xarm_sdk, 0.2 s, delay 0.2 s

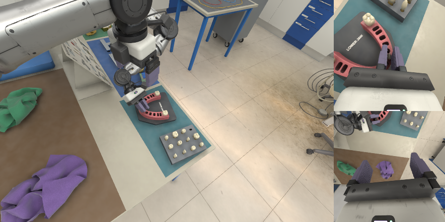R 519 39 400, 2 11 -99, 100 8 3, 94. L 456 131 69, 80 4 -60, 5 -100 0, 13. Base. Camera 761 -172 676, -29 50 -82, 75 65 13
right.set_servo_cartesian([518.9, 39.3, 399.7, 178.2, -6.0, 94.7])
right.set_gripper_position(850)
left.set_servo_cartesian([456.0, 131.2, 68.7, 179.8, -53.2, 2.9])
left.set_gripper_position(122)
base.move(0.0, 0.0, 0.0)

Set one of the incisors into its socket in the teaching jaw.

left.set_servo_cartesian([456.0, 131.1, 68.6, 179.9, -53.1, 2.8])
left.set_gripper_position(0)
